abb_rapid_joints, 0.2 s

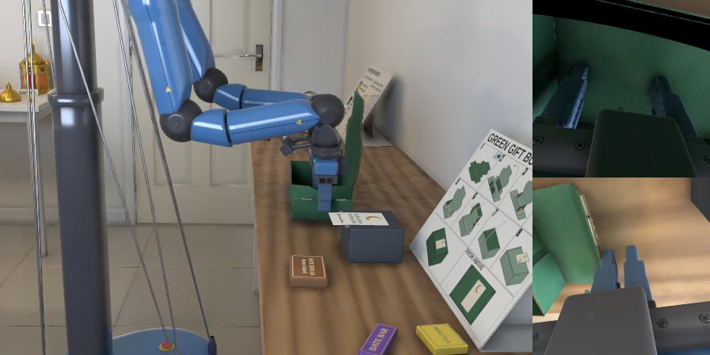R joints 13 5 97 10 -101 -2, 467 -266 864, 6 17 -98, -15 -97 -17, 11. L joints -25 20 69 0 -89 17, 509 20 815, 0 0 -100, -14 -99 0, 69. Torso joints 745. Base. Camera 170 -1616 1304, 11 96 -27, 99 -11 2
T_ROB_R: MoveAbsJ [13.1,5.0,97.4,10.4,-101.4,-2.3], vmax, fine, tool0;
T_ROB_R: g_MoveTo 11.4;
T_ROB_L: MoveAbsJ [-24.5,19.5,69.5,-0.1,-88.9,16.5], vmax, fine, tool0;
T_ROB_L: g_MoveTo 69.1;
Set_torso [745.0];
Set_base [0.0,0.0,0.0];

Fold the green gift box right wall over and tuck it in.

T_ROB_R: MoveAbsJ [13.3,5.1,97.2,11.3,-101.3,-2.3], vmax, fine, tool0;
T_ROB_R: g_MoveTo 16.0;
T_ROB_L: MoveAbsJ [-24.5,19.7,67.7,-0.2,-87.5,16.6], vmax, fine, tool0;
T_ROB_L: g_MoveTo 70.2;
